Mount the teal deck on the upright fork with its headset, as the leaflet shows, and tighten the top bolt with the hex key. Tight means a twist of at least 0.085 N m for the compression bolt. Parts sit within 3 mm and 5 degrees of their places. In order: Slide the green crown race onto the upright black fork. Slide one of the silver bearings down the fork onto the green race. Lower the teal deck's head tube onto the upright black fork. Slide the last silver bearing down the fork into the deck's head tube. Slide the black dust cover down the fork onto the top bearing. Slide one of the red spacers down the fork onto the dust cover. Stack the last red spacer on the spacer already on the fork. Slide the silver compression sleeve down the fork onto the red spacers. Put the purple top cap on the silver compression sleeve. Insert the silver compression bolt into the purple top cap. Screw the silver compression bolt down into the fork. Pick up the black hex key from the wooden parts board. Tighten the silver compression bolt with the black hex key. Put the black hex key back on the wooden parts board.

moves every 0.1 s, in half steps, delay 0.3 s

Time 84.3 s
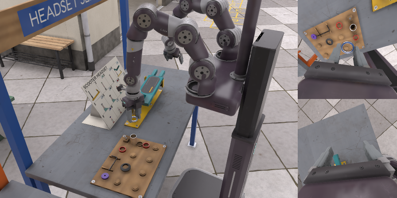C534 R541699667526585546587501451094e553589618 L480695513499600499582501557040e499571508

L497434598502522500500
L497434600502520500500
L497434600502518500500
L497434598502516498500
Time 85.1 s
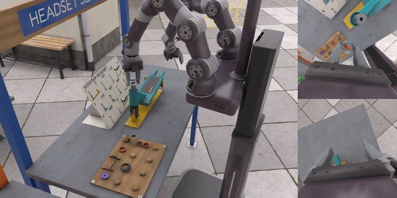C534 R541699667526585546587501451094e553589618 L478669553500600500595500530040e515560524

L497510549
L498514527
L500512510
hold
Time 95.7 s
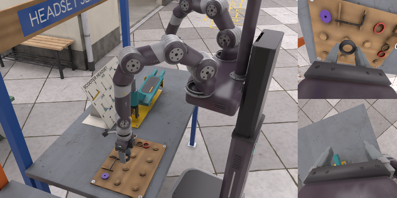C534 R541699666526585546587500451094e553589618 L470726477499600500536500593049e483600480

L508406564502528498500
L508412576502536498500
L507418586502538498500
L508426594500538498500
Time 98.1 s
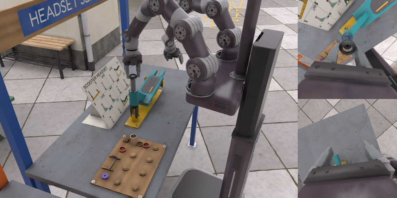C534 R541699667526585546587501451094e553589618 L477673569500600500596500528049e513567534

hold
L501500496
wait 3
L500502498
L499508496
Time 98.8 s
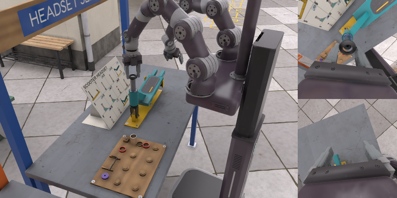C534 R541699667526585546587501451094e553589618 L476674568500600500596500529049e513567534

L501514496
L502518498
L502528498
L502540498
L501558496
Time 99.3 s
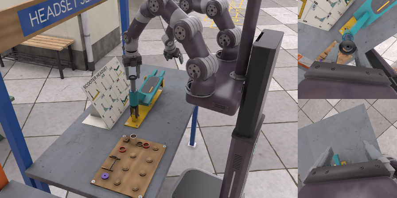C534 R541699667526585546587501451094e553589618 L476676568500600500596500529049e512568535

L501578496
L501574496
L503562493
L503548491
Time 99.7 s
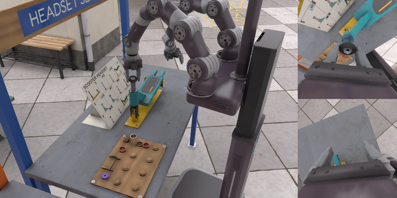C534 R542699667525585546587501451094e553590618 L476683569499600501596501528051e508574538

L503534491
hold
L501520492498498500516
hold
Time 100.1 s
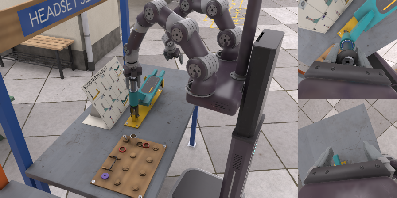C534 R541699667525585546587501451094e553590618 L476691569500600501596500528050e506578540

hold
hold
hold
hold
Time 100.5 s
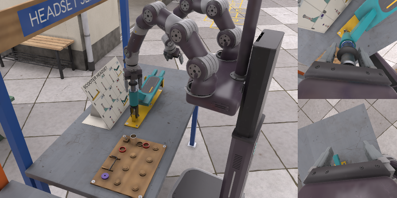C534 R541699667526585546587500451094e553589618 L476695568500600500596500529066e506580540

hold
hold
L507494477
L515488451
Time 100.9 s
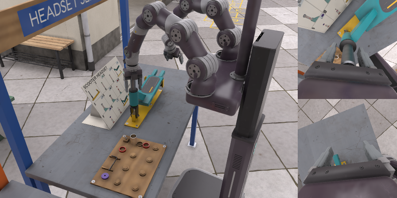C534 R541699667526585546587501451094e553589618 L476694568500600500596500529066e506580540

L523482424
L524484405
L514502397500492500500
L500526399500484498496
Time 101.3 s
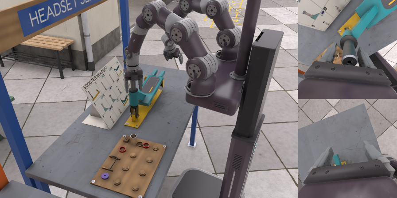C534 R541699667526585546587500451094e553589618 L478693562500600500596500529066e507575535

L482550408498478498500
L469564418498472500494
L466572422498470500500
L466574422500470500500
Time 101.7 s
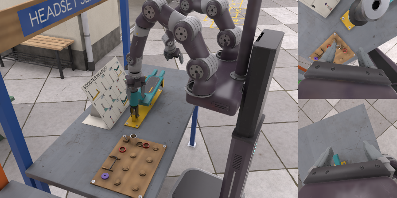C534 R541699667526585546587501451094e553589618 L480695542500600501593500536062e502575526

L466574422500470502500
L464574423498470502496
L464574423498470502500
L464574427498470502500
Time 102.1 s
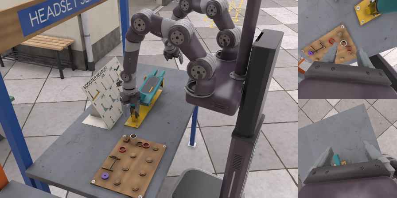C534 R541699667526585546587501451094e553589618 L473710526501600501584499554060e490587517

L470574438500474502500
L479570453500482502500
L489558471498490502500
L496544488498496500497
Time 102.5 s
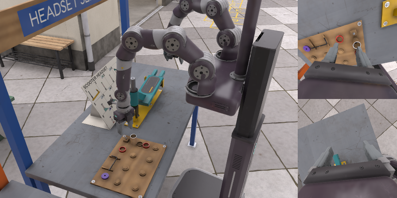C534 R541699666526585546587501451094e553589618 L466726511500600500571500571056e482602506

L500528498500498500497
L500516500500500502500
hold
hold
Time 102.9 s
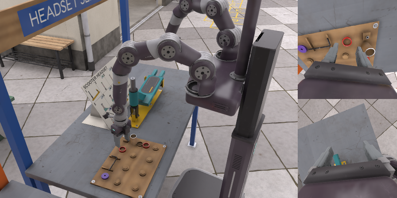C534 R541699666526585546587501451094e553589618 L464737506501600500566499575053e479612504

hold
hold
hold
L502500498
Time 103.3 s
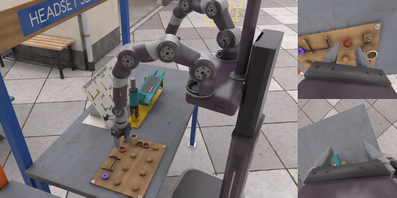C534 R541699666526585546587501451094e553589618 L463739506500600500566500575053e479613504

L502502498
L502514498
L502526498
L502532498
L502530498
L502522500
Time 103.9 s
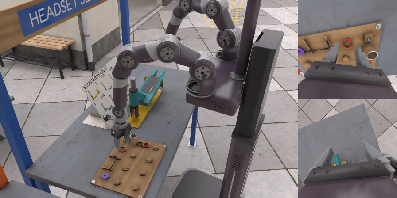C534 R541699666526585546587501451094e553589618 L464741506500600500566500575053e479616504

L502512500500500500493
L500504500
L502502500
L502500500
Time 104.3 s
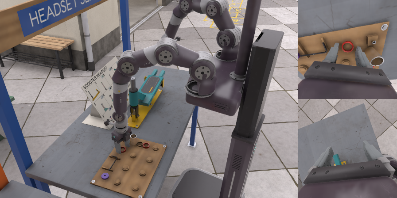C534 R541699666526585546587501451094e553589618 L463747506500600500566500575048e478621504

hold
L502498500500500500479
L502498500
hold
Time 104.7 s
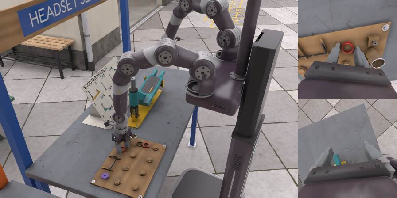C534 R541699666526585546587501451094e553589618 L463747506500600500566500575046e478622504

hold
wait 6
L502478502
L503456506
L507436521500506500500
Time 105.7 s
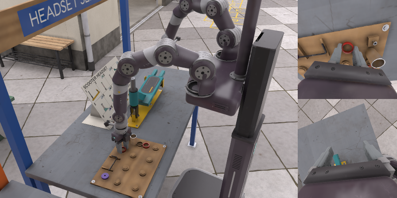C534 R541699666526585546587501451094e553589618 L463747506500600500566500575036e478622504

L512428539500512500500
L514418552500518500500
L515412560500520500500
L516410564500520498500
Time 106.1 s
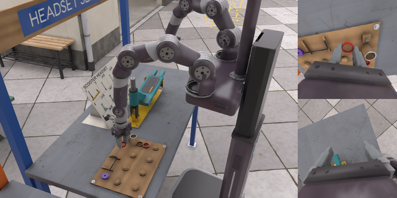C534 R541699666526585546587501451094e553589618 L464736510500600500569500572036e480610507

L516410564500518498500
L516410564502520498500
L516410564502520498500
L516410564502520498500
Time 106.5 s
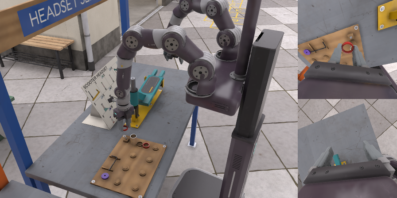C534 R541699667526585546587500451094e553589618 L467718523499600499578501562036e487593516

L516410562500520498500
L516410562500520500500
L516408564500520500500
L516408564500520498500
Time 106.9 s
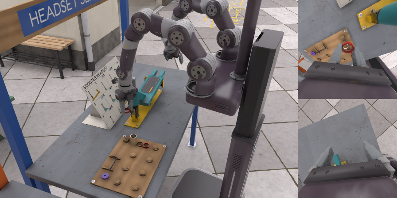C534 R541699667526585546587500451094e553589618 L470699536500600500586500550036e497578522

L516410562502518498500
L514412563502518498500
L514420563500518500500
L516448566500514500500
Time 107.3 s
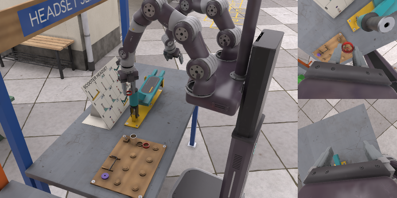C534 R541699667526585546587500451094e553589618 L473681549499600500592501538036e508567526

L516478566502508500500
L513500557502504498500
L508510541
L505512521
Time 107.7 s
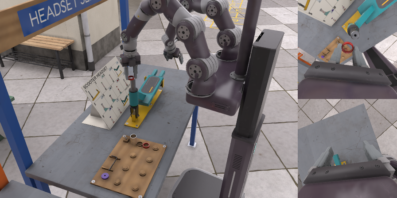C534 R541699667526585546587501451094e553589618 L476670562499600500596501529036e514564529

L503510508
L502506500
hold
hold
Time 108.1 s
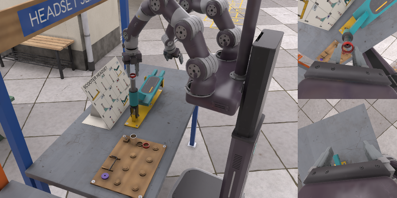C534 R541699667526585546587501451094e553589618 L476672569500600500596500528036e513566533

L502498498
hold
L502500498
L500502498
L500504498
L500506498
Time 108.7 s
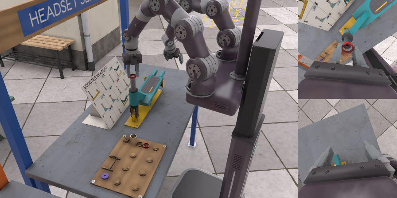C534 R541699667526585546587501451094e553589618 L477672569500600500596500528036e513567533

L502512498
L502518498
L502534498
L502552498
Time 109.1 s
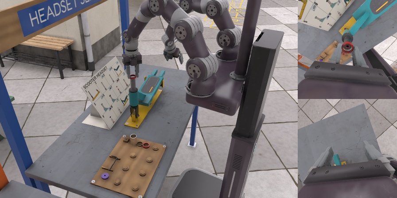C534 R541699667526585546587501451094e553589618 L476674569500600500596500528036e512568534

L502562498
L502558498
L502544498
L502528498
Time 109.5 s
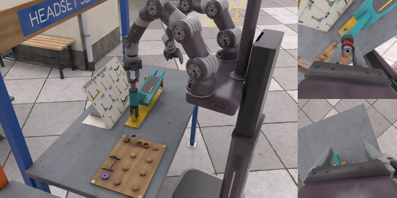C534 R541699667526585546587501451094e553589618 L476684569500600500596500528036e509573537

L502512498
L502502498500500500516
hold
hold
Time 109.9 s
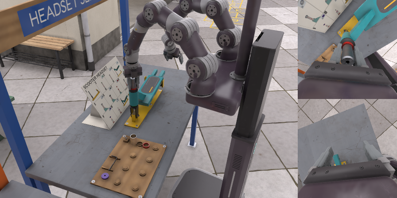C534 R541699667526585546587501451094e553589618 L476691569500600500596500528035e507578539

hold
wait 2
L507492477
L513488453
L521484428
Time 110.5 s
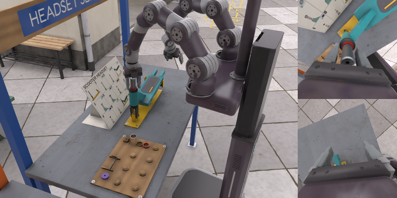C534 R541699667526585546587501451094e553589618 L477691568500600500596500528051e507578539

L527486411500498500500
L530504404500490500500
L528530407498480500500
L526554417498472500500
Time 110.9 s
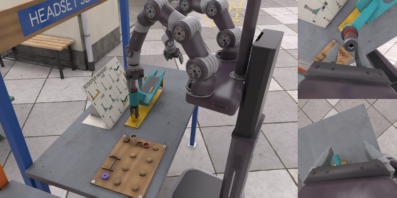C534 R541699667526585546587500451094e553589618 L480689555500600501596500529051e509571532

L523570428498468500500
L524578432500464500500
L524580432500462500503
L522578432500460500500
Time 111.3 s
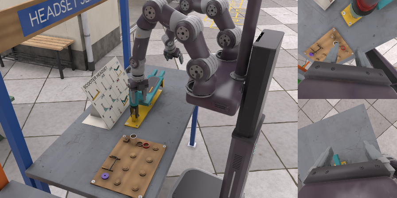C534 R541699667526585546587501451094e553589618 L486699538500600500589500546051e504575526

L522578432500460500500
L524580432500458500500
L524580435500458500500
L518576449500464502500
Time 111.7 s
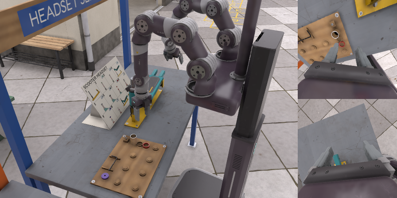C534 R541699667526585546587501451094e553589618 L490715524500600500573500569054e495588522

L513570464500474502500
L507554481
L503538491
L502524498
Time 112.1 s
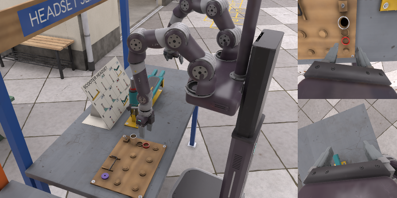C534 R541699666526585546587501451094e553589618 L494732514500600501553499585054e488605515

L502516500
Le630510466
L500500500e630504464
Le630502464
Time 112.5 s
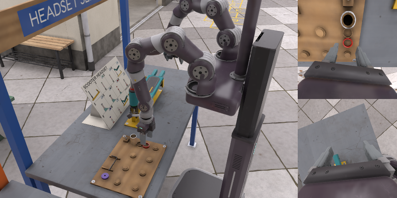C534 R541699667526585546587501451094e553589618 L495738513500600500552500586054e487611514

Le630502464
Le630502464
Le630502464
Le630502464
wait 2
L500514500
L502530500
L502536500
L502530500
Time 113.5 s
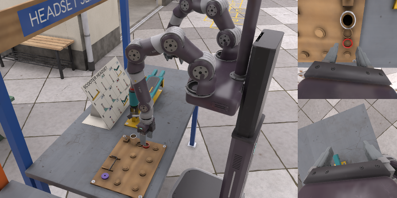C534 R541699667526585546587501451094e553589618 L494739513500600500552500585054e487613515

L502520498
L502512498500498500491
L502506500
L500502500
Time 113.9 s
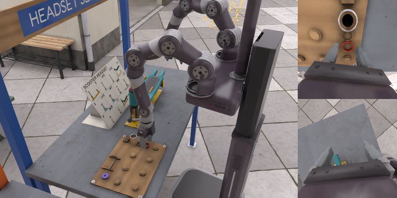C534 R541699667526585546587501451094e553589618 L494746513500600500552500585054e486619515

hold
L502500500
L502500500500502502479
hold
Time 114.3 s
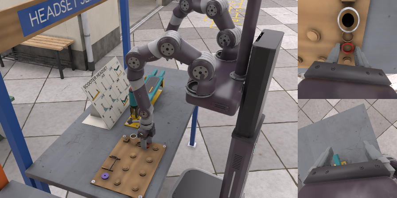C534 R541699667526585546587501451094e553589618 L494747513500600500551500586045e486620515

L502498498500500500500
hold
hold
hold
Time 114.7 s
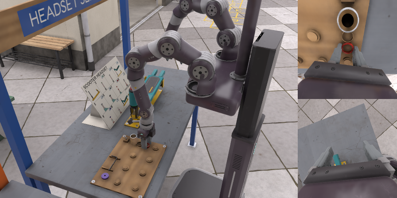C534 R541699667526585546587501451094e553589618 L494747513500600500552500585036e486620515

L500476502
L499452506500502500500
L495432521500512500500
L490420540500524500500
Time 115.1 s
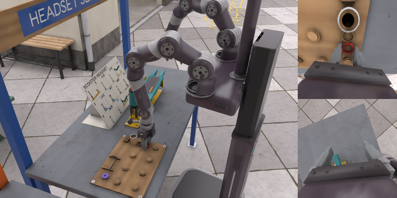C534 R541699667526585546587501451094e553589618 L494746513500600500552500586036e486619515

L486408553500532500500
L485402559500532498500
L483400561500532498500
L481400560500532500500
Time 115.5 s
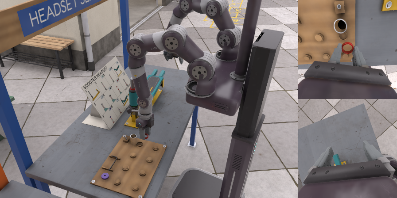C534 R541699667526585546587500451094e553589618 L492730520499600500563500577036e490602521

L481400560500530500500
L483400559500528498500
L483400561500528498500
L483400561500528500500
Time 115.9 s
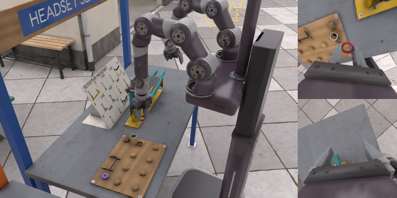C534 R541699667526585546587500451094e553589618 L488709533499600500579501562036e500583526

L481398562500526500500
L481398560500526498500
L481400560502524498500
L483406559502522500500
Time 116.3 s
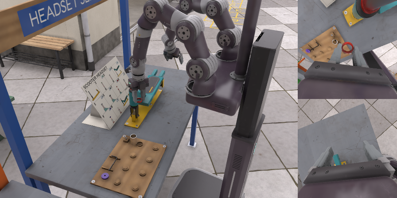C534 R541699667526585546587500451094e553589618 L484689545499600500589501545036e510569527

L482432566500518500500
L480462568500512500500
L481492560
L485508545
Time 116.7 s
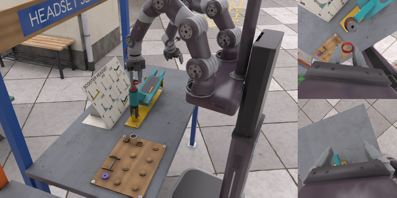C534 R541699667526585546587501451094e553589618 L480671558500600500595500531036e516562527

L492514526
L500512510
L502506500
hold
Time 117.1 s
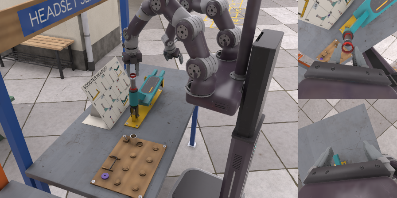C534 R541699667526585546587500451094e553589618 L476671568500600500596500529036e514566533

hold
hold
hold
hold
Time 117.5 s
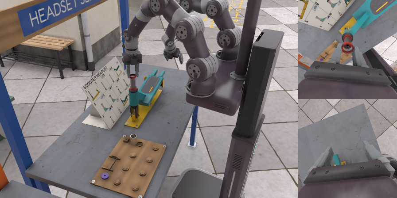C534 R541699667526585546587501451094e553589618 L476672568500600500596500529036e513567533

hold
L499498496
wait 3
L504500499
L504502499
L504506499
